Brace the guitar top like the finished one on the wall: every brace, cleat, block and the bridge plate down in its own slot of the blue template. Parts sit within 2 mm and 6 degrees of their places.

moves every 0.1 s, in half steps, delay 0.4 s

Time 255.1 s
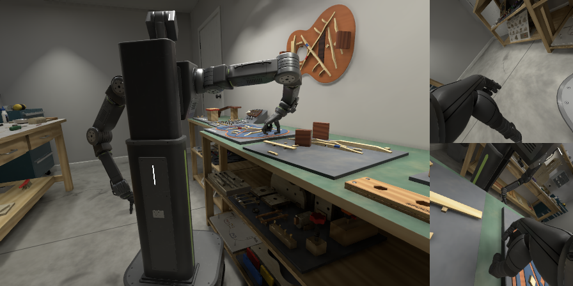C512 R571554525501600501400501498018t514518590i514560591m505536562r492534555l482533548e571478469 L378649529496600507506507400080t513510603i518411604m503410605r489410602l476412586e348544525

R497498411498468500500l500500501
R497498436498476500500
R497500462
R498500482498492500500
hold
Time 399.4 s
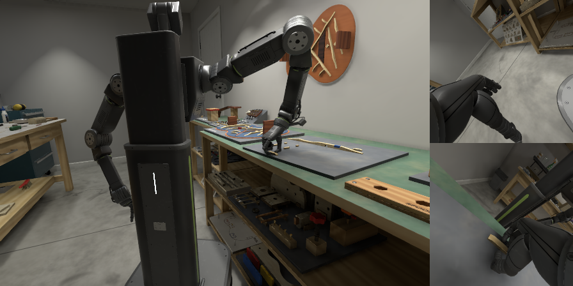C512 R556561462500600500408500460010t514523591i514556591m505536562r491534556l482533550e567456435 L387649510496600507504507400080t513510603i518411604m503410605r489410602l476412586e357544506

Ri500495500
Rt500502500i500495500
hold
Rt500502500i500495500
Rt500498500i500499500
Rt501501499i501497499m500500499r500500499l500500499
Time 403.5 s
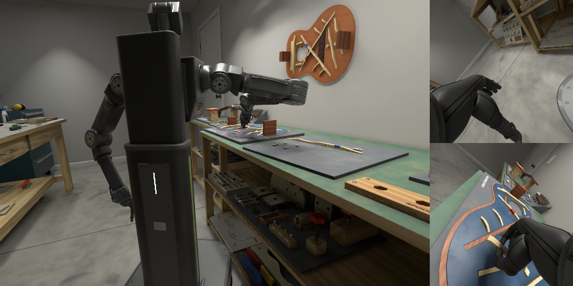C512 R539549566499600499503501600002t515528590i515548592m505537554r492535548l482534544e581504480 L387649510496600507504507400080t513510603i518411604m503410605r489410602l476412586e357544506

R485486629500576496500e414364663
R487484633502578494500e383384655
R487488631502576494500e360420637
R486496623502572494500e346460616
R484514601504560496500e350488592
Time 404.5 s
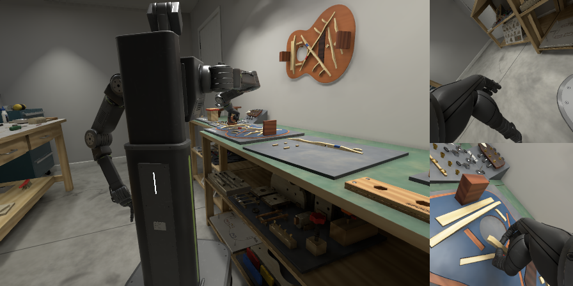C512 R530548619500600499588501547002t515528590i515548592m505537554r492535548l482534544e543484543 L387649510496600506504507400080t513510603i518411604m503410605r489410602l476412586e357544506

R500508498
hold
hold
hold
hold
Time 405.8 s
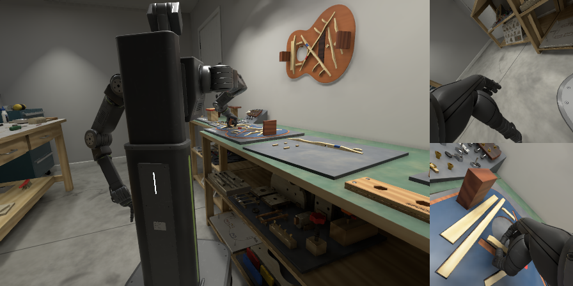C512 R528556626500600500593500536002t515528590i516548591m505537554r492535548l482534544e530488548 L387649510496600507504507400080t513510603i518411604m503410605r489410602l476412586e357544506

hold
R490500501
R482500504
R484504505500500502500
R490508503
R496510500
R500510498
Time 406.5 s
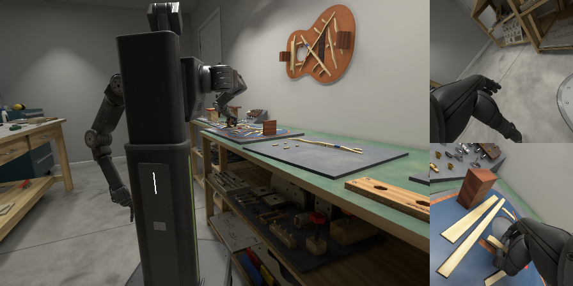C512 R527556626500600500593500536002t515528590i516548591m505537554r492535548l482534544e529488548 L387649510496600507504507400080t513510603i518411604m503410605r489410602l476412586e357544506

hold
hold
hold
hold
hold
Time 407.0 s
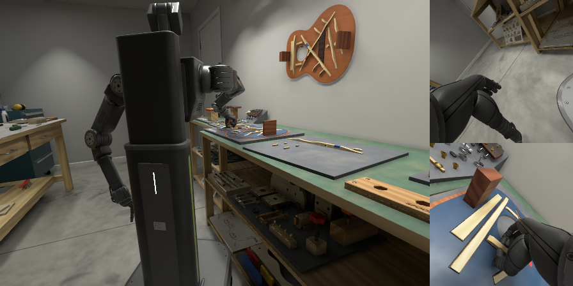C512 R526558627499600500593501536002t515528590i516548591m505537554r492535548l482534544e527490549 L387649510496600507504507400080t513510603i518411604m503410605r489410602l476412586e357544506

hold
Rt500502499i500498499
Rt500501500i500499500
Rt500499500i500501500
Rt500498500i500502500
Rt500497500i500503500
Rt500497500i500503500
Rt500496500i499504500
hold
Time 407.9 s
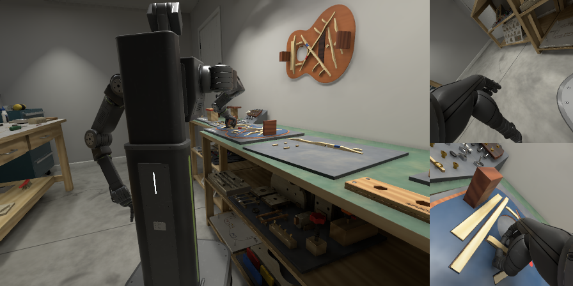C512 R526558627499600500593500536003t515527590i515548591m505537554r492535548l482534544e527490549 L387649510496600507504507400080t513510603i518411604m503410605r489410602l476412586e357544506

Rt500499500i499503500
Ri500502500
hold
hold
Ri500499500
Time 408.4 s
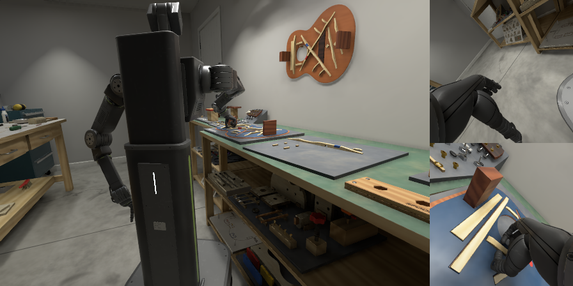C512 R526558627499600500593500536009t514523590i515552591m505537554r492535548l482534544e527490549 L387649510496600507504507400080t513510603i518411604m503410605r489410602l476412586e357544506

Rt500501500i500501501m500500509r500499507l500499506
Rt500502500i500499500m500500508
Rt500504499i500497499m500500504r500499503l501499503
Rt500500501i499501501m500500502r500500502l501500502
hold
Rt500498501
Rm500500501r500500501l500500501
R502490496500498500500i500502501
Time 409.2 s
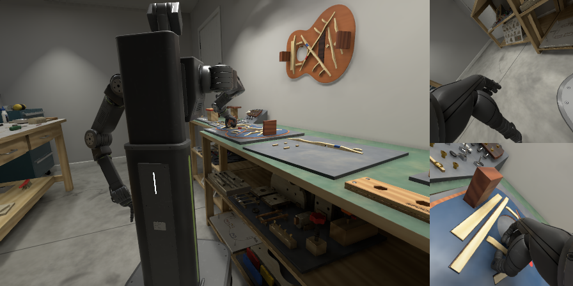C512 R526558627499600500593500536007t514525590i515553591m505537561r492534554l482533549e527490549 L387649510496600507504507400080t513510603i518411604m503410605r489410602l476412586e357544506

R505472490500494500500
R516448475500484500500e555444485 Le500498500
R532430451500470500500i500499500e595412464
R549420424500454500500e630398435
R556416402498444500500e644404408
R557420396498440502500e639430393
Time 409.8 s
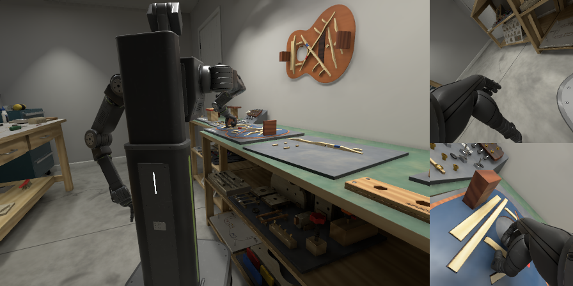C512 R526556626500600500592500538009t514524591i515555592m505536562r492534555l482533550e528489548 L387650510497600506504507400080t513510603i518411604m503410605r489410602l476412586e357544506

R552424404498444502500e624452386
R545434417498450500500
R538446433498458500500
R526462452498470500500
R514478471
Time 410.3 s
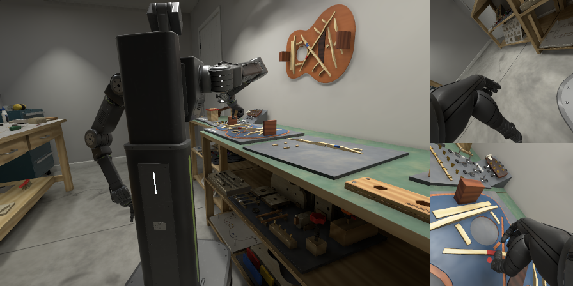C512 R536539610500600501574499568009t514524591i515555592m505536562r492534555l482533550e553470535 L387649510496600507504507400080t513510603i518411604m503410605r489410602l476412586e357544506

hold
hold
hold
B499500499
B493496490
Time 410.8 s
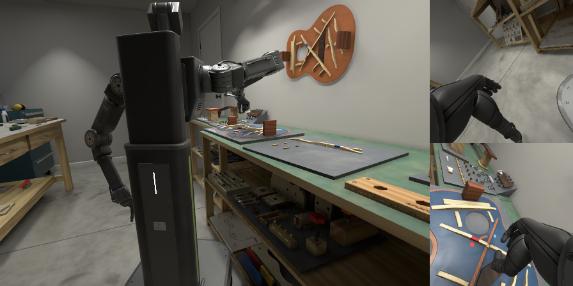C512 R542530599500600500555500583009t514524591i515555592m505536562r492534555l482533550e569466517 L387649510496600507504507400080t513510603i518411604m503410605r489410602l476412586e357544506

R500498498 B483491473
B471486456
B463482445
B461480441
B463482445
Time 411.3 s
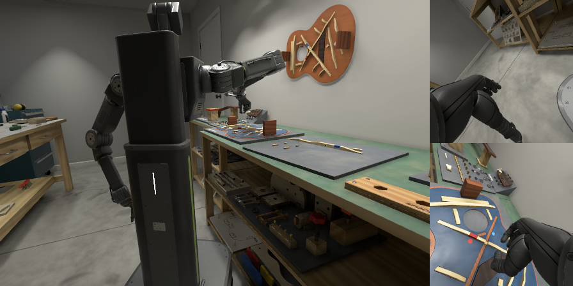C512 R545530595500600499557500582009t514524591i515555592m505536562r492534555l482533550e570466514 L388650510497600506501506400080t513510603i518411604m503410605r489410602l476412586e358544506

B471486456
B482491472
B493495487
B495491486
B491480471
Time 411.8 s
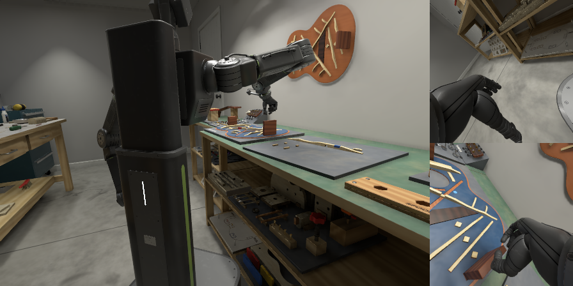C512 R576530551500600500573500569009t514524591i515555592m505536562r492534555l482533550e582466470 L403649500498600508481507402080t513510603i518411604m503410605r489410602l476412586e373544503

B484469453
B479462443
B478460442
B481464448
B486473460
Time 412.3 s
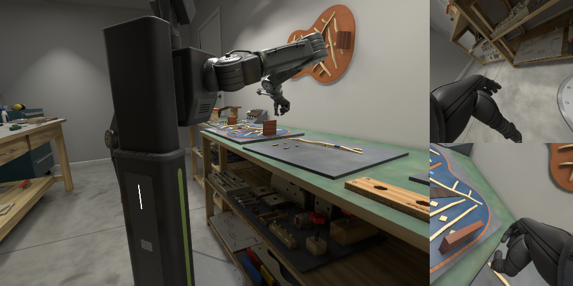C512 R588530533501600499579500562009t514524591i515555592m505536562r492534555l482533550e587466450 L413650498499600507472506404080t513510603i518411604m503410605r489410602l476412586e382544502

B492485477
hold
hold
hold
hold
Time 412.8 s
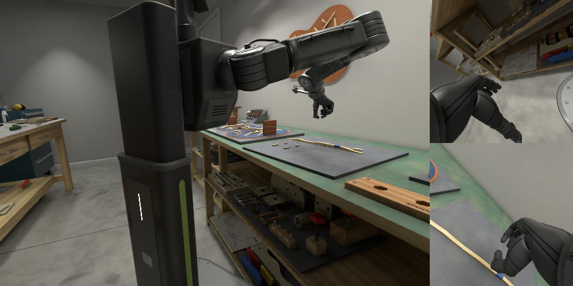C512 R616530487500600500589500546009t514524591i515555592m505536562r492534555l482533550e599466406 L437649486500600508455507411080t513510603i518411604m503410605r489410602l476412586e408544498

hold
hold
hold
hold
R500522498
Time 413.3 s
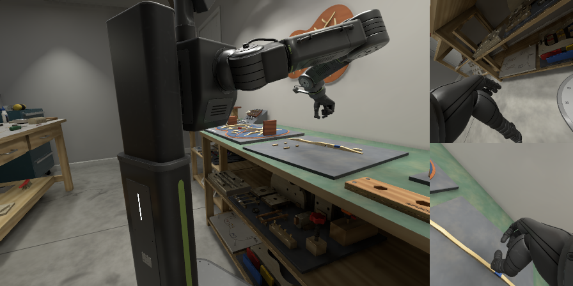C512 R616530487500600500589500546009t514524591i515555592m505536562r492534555l482533550e599466403 L437649487500600507454507411080t513510603i518411604m503410605r489410602l476412586e409544497

R500546494
R503574492500498500500
R505588492
R505588492
R502578494
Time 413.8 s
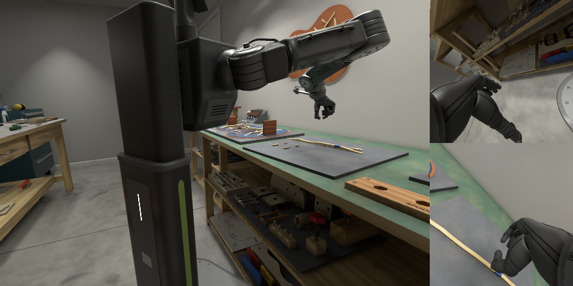C512 R616532487500600500589500545009t514524591i515555592m505536562r492534555l482533550e599466403 L437649487500600507454507411080t513510603i518411604m503410605r489410602l476412586e409544497

R500560494
R500544496500498498500e502530504
R500526496e502524500
hold
hold
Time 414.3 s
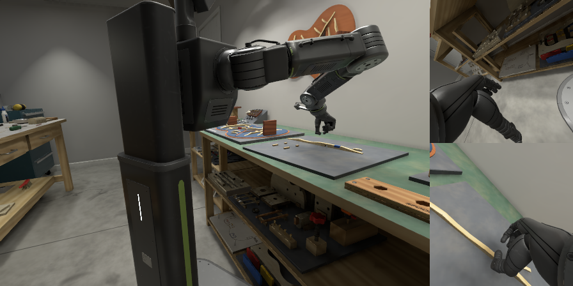C512 R617549486500600499589500546009t514524591i515555592m505536562r492534555l482533550e600474405 L437649487500600507454507411080t513510603i518411604m503410605r489410602l476412586e409544497

hold
hold
hold
hold
R498498500
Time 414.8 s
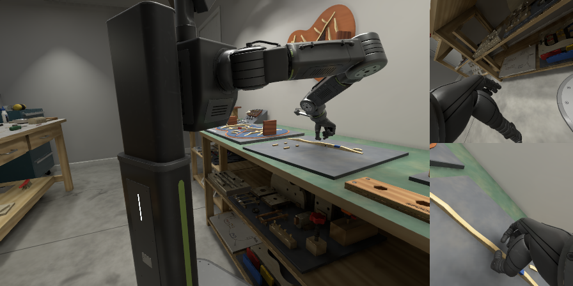C512 R617554486501600499588500547009t514524591i515555592m505536562r492534555l482533550e601479405 L437649487500600507454507411080t513510603i518411604m503410605r489410602l476412586e409544497

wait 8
R498502502502502500500
R498506506
R498510504
R498512502
R498516500
R498520500
R500520498
R500516498
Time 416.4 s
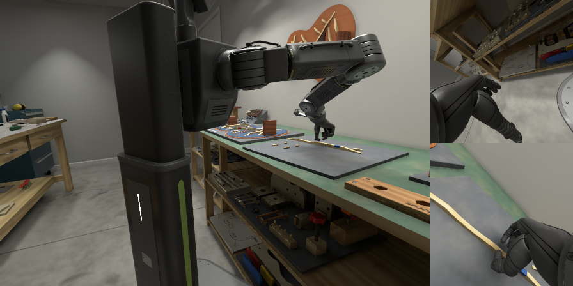C512 R617555487500600500589500546009t514524591i515555592m505536562r492534555l482533550e601479406 L437649487500600507454507411080t513510603i518411604m503410605r489410602l476412586e409544497

hold
hold
hold
hold
Rt500505500i500495500
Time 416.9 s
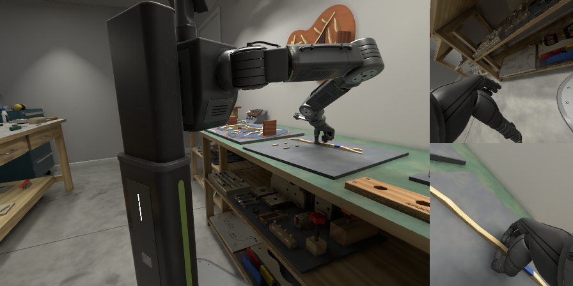C512 R617559487500600500589500546009t514524591i515555592m505536562r492534555l482533550e601481407 L437649487500600507454507411080t513510603i518411604m503410605r489410602l476412586e409544497

hold
Ri501494500
Ri501494500
Ri501494500
Rt500499500i500499500
Rt500500499i500498498l500500499
R498500498t501502498i501497497m500500497r500500497l500500498
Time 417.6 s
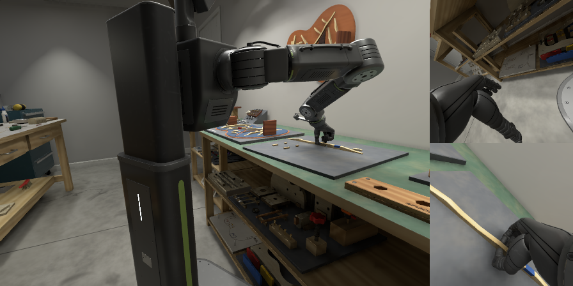C512 R617559487500600500589499546003t514528591i515550592m505536562r492534555l482533550e601482407 L437649487500600507454507411080t513510603i518411604m503410605r489410602l476412586e409544497

hold
Rt501505498i501495498l501500498
Rm500500497r500500498l501500498
Rr500500498
Rm500500497r500500498l500500498
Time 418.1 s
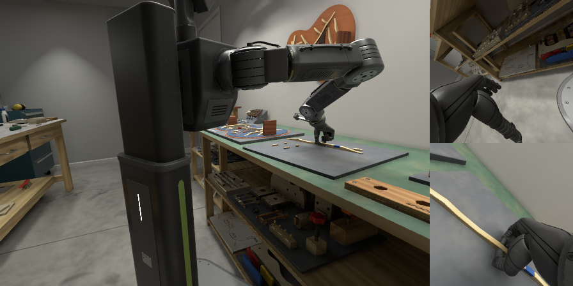C512 R617559487500600500589499546001t514527590i516547592m505536562r492534555l482533549e601482407 L437649487500600507454507411080t513510603i518411604m503410605r489410602l476412586e409544497

Rm500500497r500500498l500500498
Rr500500498
R496496498
R494494496
R489494493
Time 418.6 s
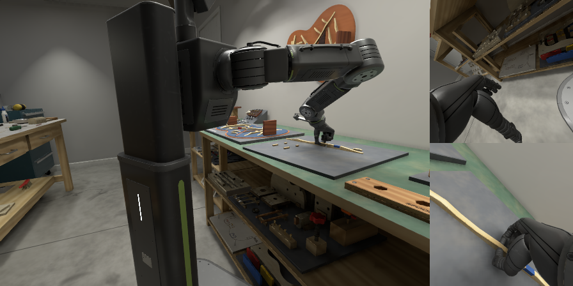C512 R617559487500600500589499546000t515528590i516546592m505537557r492534551l483533546e601482407 L437649487500600507454507411080t513510603i518411604m503410605r489410602l476412586e409544497

R485496491
R483498491
R485500493
R490502495
R494502498500500502500
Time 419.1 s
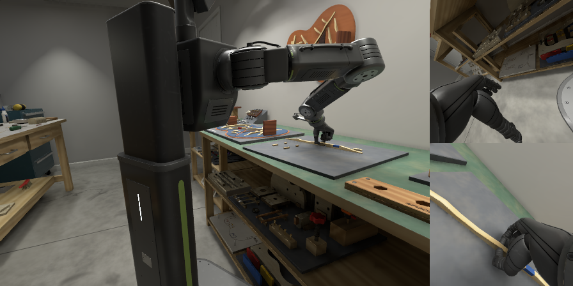C512 R616559486501600500589499546000t515528590i516546592m505537555r492534549l482533545e601481407 L437649487500600507454507411080t513510603i518411604m503410605r489410602l476412586e409544497

hold
hold
hold
Rt500503499i500497499m500501499r500501499l500501499
Rt500501500i500499500m500501500r500501500l500501500
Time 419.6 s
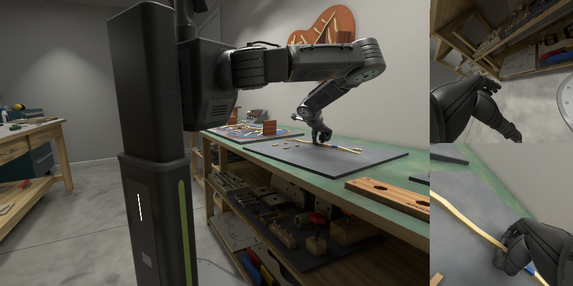C512 R614559485500600500589500546000t515528590i516546592m505537555r492534549l482533545e601482406 L437649487500600507454507411080t513510603i518411604m503410605r489410602l476412586e409544497

Rt500499500i500501500m500499500r500499500l500500501
Rt500498500m500499501r500499500l500499501
Rt500498500i500502500l500499500
Rt500497500i500503500
Rt500495500i499507499m500500501r500500501l500500501
Rt500497500i499507499m500500504r500500502
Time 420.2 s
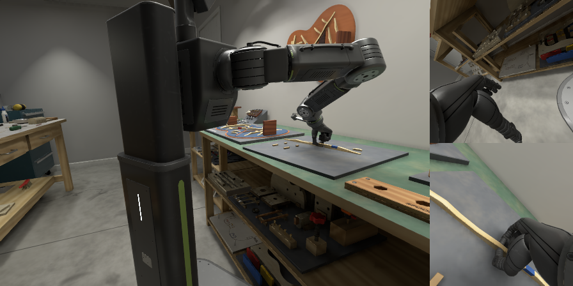C512 R614559485500600500589500546001t515528590i516546592m505537555r492534549l482534545e601482406 L437649487500600507454507411080t513510603i518411604m503410605r489410602l476412586e409544497

Rt500499500m500500505r499501504
Rt500501500m500500505l500500501
Rr500500502l500500501
Rt500501500m500500502r500500502l500500501
Rl500500501
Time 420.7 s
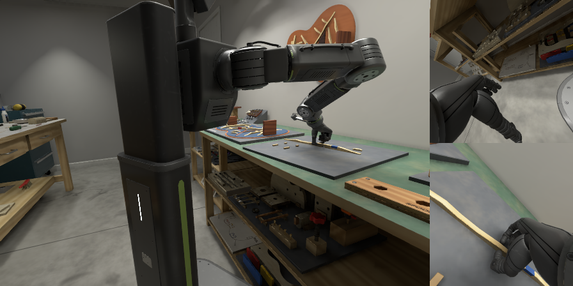C512 R614559485500600500589500546009t515523590i515553591m505536556r492533550l482533546e601482406 L437649487500600507454507411080t513510603i518411604m503410605r489410602l476412586e409544497

Rr500500502l501500501
Rl501500501
Rl500500501
Rr500500501l500500502
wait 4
R500482498
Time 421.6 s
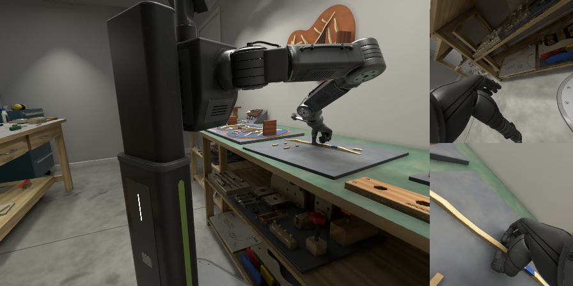C512 R614559485500600500589500546009t515524590i515555591m505536562r492534556l482533550e601482406 L437649487500600507454507411080t513510603i518411604m503410605r489410602l476412586e409544497

R504466494
R524460476500494500500e503478464
R550464452500490500500e503480440
R574478426500484500500e501486416
R590488413500482500500e498508404
R590496411500480500500e494516405
R585500417500482498500
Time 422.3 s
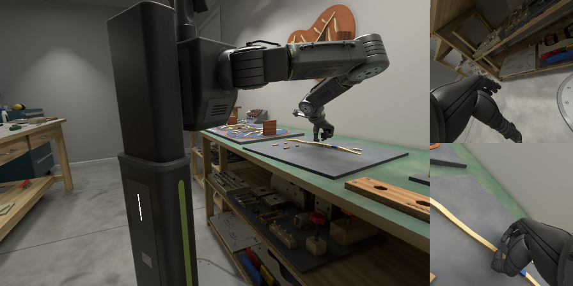C512 R616554483500600500588500548009t515524590i515555591m505536562r492534556l482533550e601480404 L437649487500600507454507411080t513510603i518411604m503410605r489410602l476412586e409544497

R574506428500484498500
R561508441500488498500
R544512457500490500500
R528514472
R513510485
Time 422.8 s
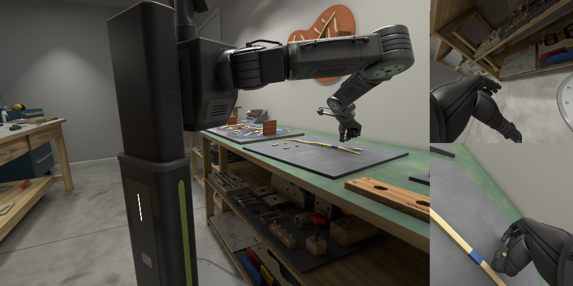C512 R634553466500600500581500559009t515524590i515555591m505536562r492534556l482533550e600480385 L437649487500600508454507411080t513510603i518411604m503410605r489410602l476412586e409544497

hold
R500500496
hold
hold
hold
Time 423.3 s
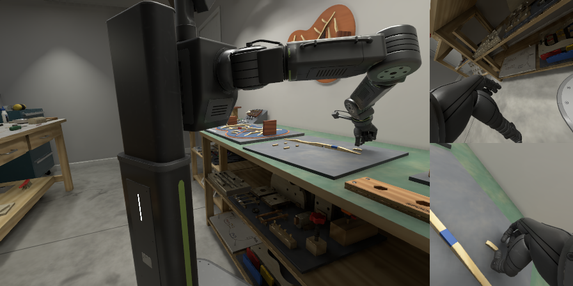C512 R642555459500600500577500563009t515524590i515555591m505536562r492534556l482533550e599482379 L437649487500600508454507411080t513510603i518411604m503410605r489410602l476412586e409544497

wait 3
R500502500t500501500i500499500
R502506500500500498500t500504499i500496499m500501498r500500498l500500498
R500510498t500501500i500499500m500501501r500500499l501500500
R500512498r499500500l500500501
R498516500t500498501r500500501l500500501
R498520500
R498520500t500499500
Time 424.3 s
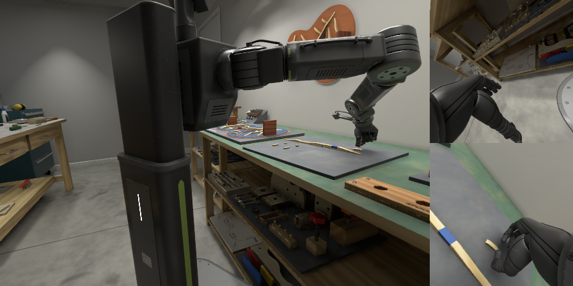C512 R642556459500600500578500563007t515525590i515554591m505536561r492534555l482533550e599482379 L437649487500600507454507411080t513510603i518411604m503410605r489410602l476412586e409544497

R498516500
hold
hold
hold
Rt500505500i500496501
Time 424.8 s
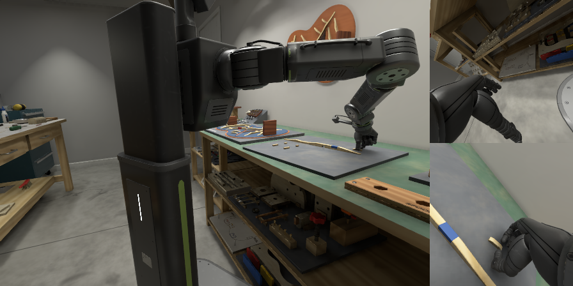C512 R642560458500600500578500563008t515524591i515554591m505537563r492534555l482533550e600483380 L437649487500600507454507411080t513510603i518411604m503410605r489410602l476412586e409544497

hold
hold
Ri501495500
Ri501495500
Rt500502500i501495500
Rt500502500i500495500
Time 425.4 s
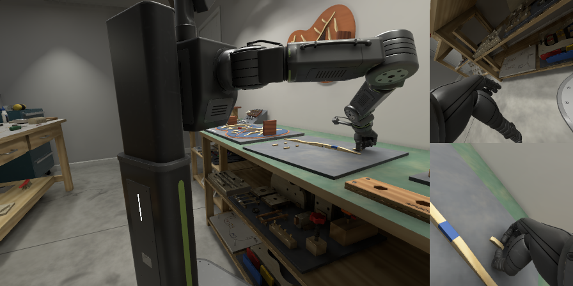C512 R643561459501600500578499563005t514527590i515553592m505537563r492534555l482533550e600484381 L437649487500600507454507411080t513510603i518411604m503410605r489410602l476412586e409544497

Rt500499500i500499500
Rt500502498i500498498m500500499r500500499l500500499
Rt501503498i501497498m500500497r500500497l501500498
Rt501504498
Rm500500497l501500498
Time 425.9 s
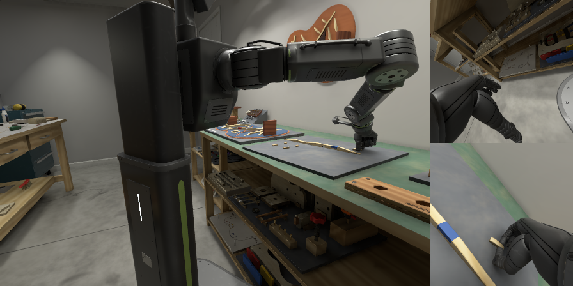C512 R643561459501600500577499563000t514530591i516548592m505537563r492534555l482533550e600484381 L437649487500600507454507411080t513510603i518411604m503410605r489410602l476412586e409544497

R498500498m500500497r500500498l500500498
Rt500503499r500500498
Rm500500497r500500498l500500498
Rr500500498
R498498498
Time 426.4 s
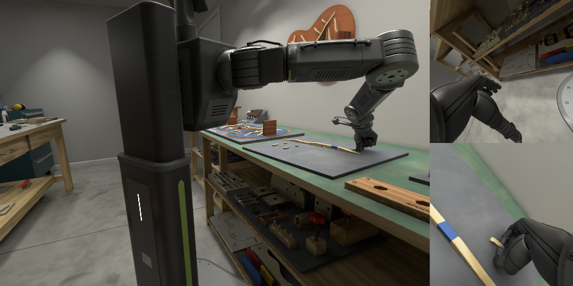C512 R642561459500600500578500563000t515530590i516547591m506537560r492534553l483533548e600484381 L437649487500600508454507411080t513510603i518411604m503410605r489410602l476412586e409544497

R498486498m500500498r500501498l500501499
R498472500
R498450500
R498438500
R498436500
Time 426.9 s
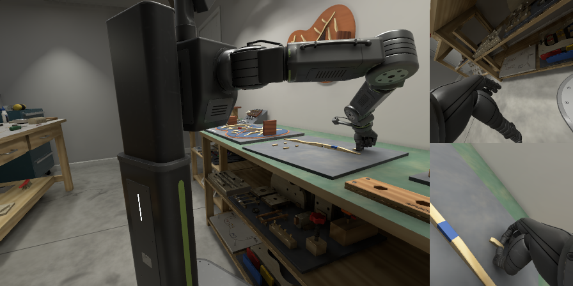C512 R642561458500600500578500563000t515530590i516547591m506537556r492533550l482533545e600484380 L437649487500600507454507411080t513510603i518411604m503410605r489410602l476412586e409544497

R500444500i500496499r499501499l500501499e497478492
R498462500e498484496
hold
hold
hold
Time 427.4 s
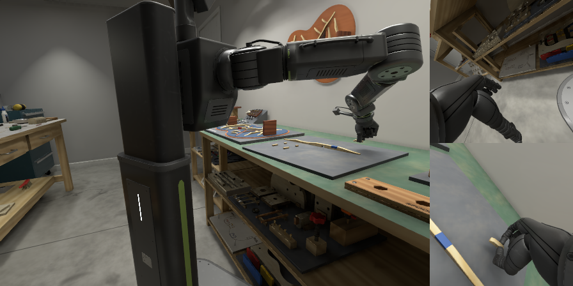C512 R642551458501600500578500563000t515530590i516547591m506537554r492534549l482534545e599482377 L437649487500600508454507411080t513510603i518411604m503410605r489410602l476412586e409544497

hold
B502502501
B506509506
B512519513
B519529519
B525537524
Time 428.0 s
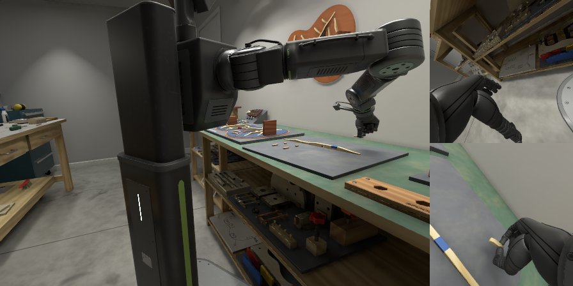C512 R642547458500600500577500563000t515530590i515547592m506537554r491535548l482535544e599479377 L437649487500600507454507411080t513510603i518411604m503410605r489410602l476412586e409544497

B529544528
B531549532
B533552534
B535554535
B534554535
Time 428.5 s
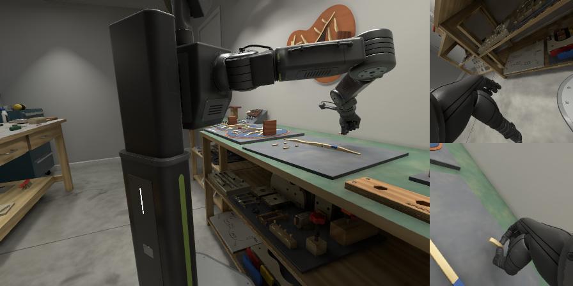C512 R635547481500600500574500567000t515530590i515547592m506537554r491535548l482535544e596479397 L429649498500600508459507409080t513510603i518411604m503410605r489410602l476412586e400544507

B532551534
B530546531
B526540526
B521532521
B516523516
